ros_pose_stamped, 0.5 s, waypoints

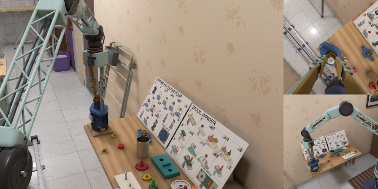R 958 185 259, 0 0 -100, -8 -100 0, 35. Base. Camera -425 -557 913, 87 29 -40, 32 -95 0
pose: {position: {x: 0.9582, y: 0.1849, z: 0.2586}, orientation: {x: -0.999, y: 0.041, z: 0.000, w: 0.000}}
gripper: {position: 0.0345}
base: {forward: 0.0000, left: 0.0000, turn_left: 0.000}

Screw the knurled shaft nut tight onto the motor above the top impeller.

pose: {position: {x: 0.9582, y: 0.1849, z: 0.2586}, orientation: {x: -1.000, y: 0.024, z: 0.001, w: 0.000}}
gripper: {position: 0.0166}
